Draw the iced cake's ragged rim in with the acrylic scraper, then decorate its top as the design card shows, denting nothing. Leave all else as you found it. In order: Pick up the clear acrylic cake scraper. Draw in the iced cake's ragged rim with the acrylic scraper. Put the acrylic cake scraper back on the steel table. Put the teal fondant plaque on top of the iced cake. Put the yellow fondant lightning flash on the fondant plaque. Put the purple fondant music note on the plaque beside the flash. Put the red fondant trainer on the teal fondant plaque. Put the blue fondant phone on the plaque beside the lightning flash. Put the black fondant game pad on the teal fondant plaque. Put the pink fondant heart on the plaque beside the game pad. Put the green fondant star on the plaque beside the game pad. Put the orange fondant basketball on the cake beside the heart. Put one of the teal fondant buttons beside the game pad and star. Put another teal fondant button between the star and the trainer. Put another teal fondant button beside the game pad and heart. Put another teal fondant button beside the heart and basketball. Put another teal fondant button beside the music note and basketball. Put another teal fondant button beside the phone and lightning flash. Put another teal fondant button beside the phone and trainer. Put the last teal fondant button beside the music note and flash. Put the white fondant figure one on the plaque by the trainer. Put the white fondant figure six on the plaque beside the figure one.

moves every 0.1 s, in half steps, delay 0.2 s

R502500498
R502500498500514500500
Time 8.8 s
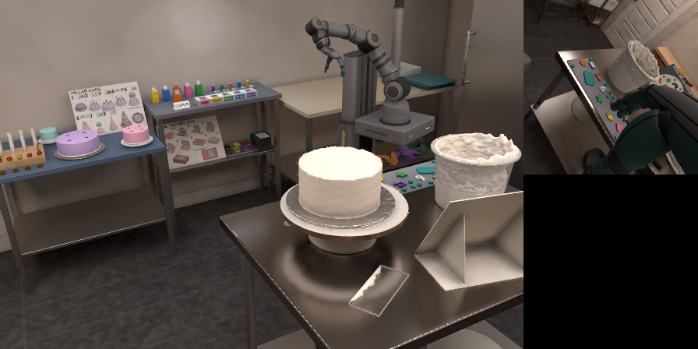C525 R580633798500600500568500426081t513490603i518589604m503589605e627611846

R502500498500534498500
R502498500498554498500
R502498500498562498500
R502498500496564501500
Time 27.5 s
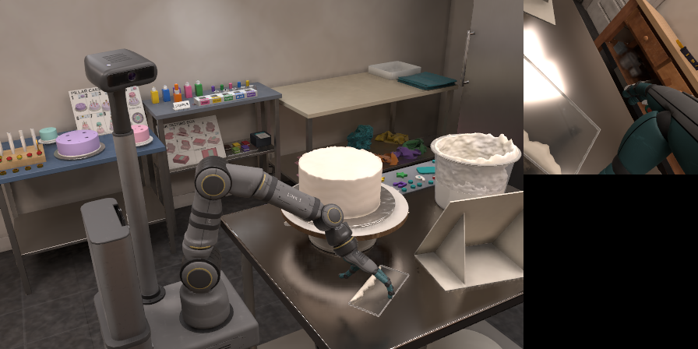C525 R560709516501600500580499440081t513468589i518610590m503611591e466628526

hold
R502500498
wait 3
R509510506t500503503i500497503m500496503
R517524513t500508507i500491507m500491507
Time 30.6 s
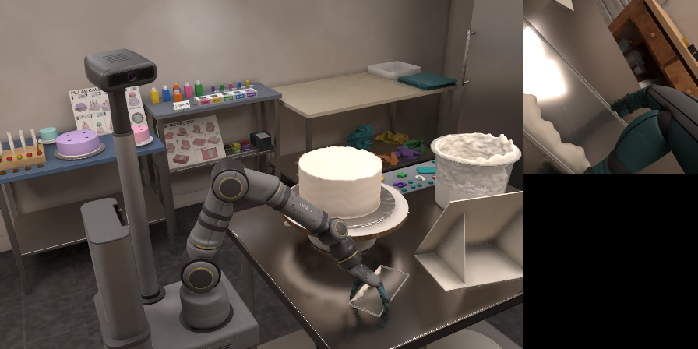C525 R564722519501600499580499440081t512491604i518588605m503591604e476631527

R489504488
R475504474
R461504459
R453504448t499511503m500497501
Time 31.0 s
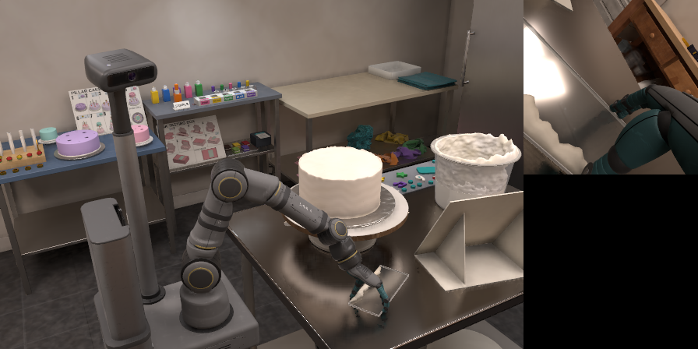C525 R563721518501600499580499440081t513491604i518587605m504588605e476631527

R448504441
R445504437
R445504437
R448504441
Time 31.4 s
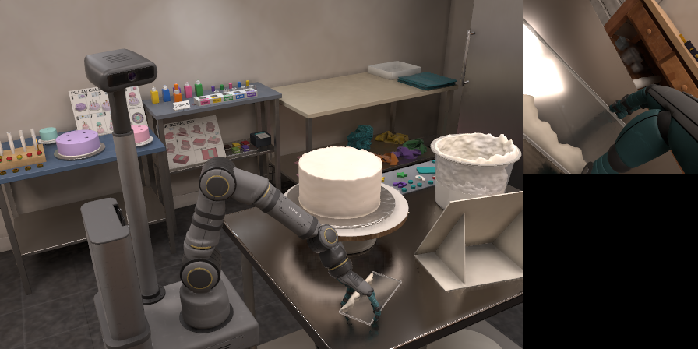C525 R555721509501600499580499440081t513491604i518586605m504587605e469629526

R453504448
R461504457
R474504472
hold
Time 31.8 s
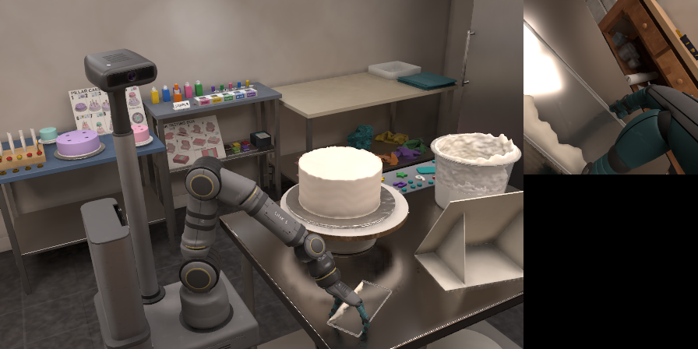C525 R546721500501600499580499440081t513491604i518586605m504587605e462628524

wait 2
Rt499509502i499495501m499498500
Rt500503501i500498501m500499500
Rt500499500i500501500m500501500
R500504498m500502500
Rt500499500i500502499m500503500
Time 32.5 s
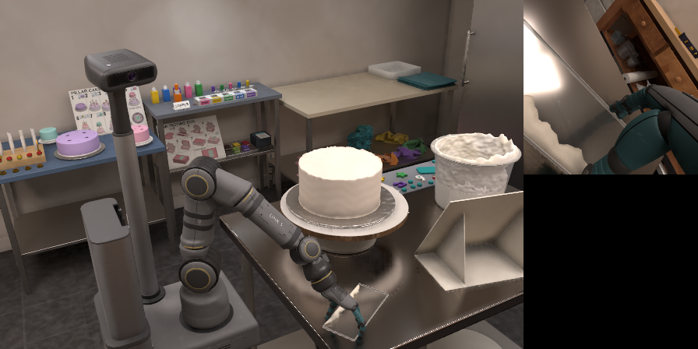C525 R544721497501600499580499440081t513490603i518586605m504587605e460627524

Rt500498499i500503499m500503499
Rt500494497i500506497m500507497
Rt500493496i500508495m499511495
Ri500506496m499510495
